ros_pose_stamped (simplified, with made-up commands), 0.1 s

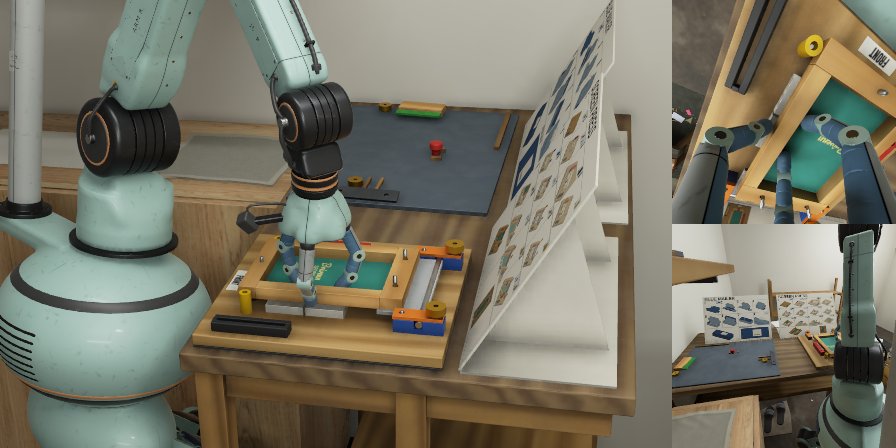R -19 -380 56, 4 9 -99, 85 52 9, 43, tips 0 -23 147, 27 15 147, -29 17 147. Base. Camera -911 -1355 766, 63 65 -42, 71 -70 -3
pose: {position: {x: -0.0190, y: -0.3798, z: 0.0559}, orientation: {x: -0.485, y: -0.873, z: -0.051, w: 0.004}}
gripper: {position: 0.0427}
thumb: {thumb_x: 0.0000, thumb_y: -0.0231, thumb_z: 0.1467}
index: {index_x: 0.0267, index_y: 0.0152, index_z: 0.1471}
middle: {middle_x: -0.0294, middle_y: 0.0173, middle_z: 0.1468}
base: {forward: 0.0000, left: 0.0000, turn_left: 0.000}

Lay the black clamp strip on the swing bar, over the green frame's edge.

pose: {position: {x: -0.0190, y: -0.3798, z: 0.0749}, orientation: {x: -0.485, y: -0.873, z: -0.051, w: 0.004}}
gripper: {position: 0.0656}
thumb: {thumb_x: 0.0000, thumb_y: -0.0451, thumb_z: 0.1467}
index: {index_x: 0.0387, index_y: 0.0223, index_z: 0.1471}
middle: {middle_x: -0.0394, middle_y: 0.0223, middle_z: 0.1468}
base: {forward: 0.0001, left: -0.0001, turn_left: 0.000}
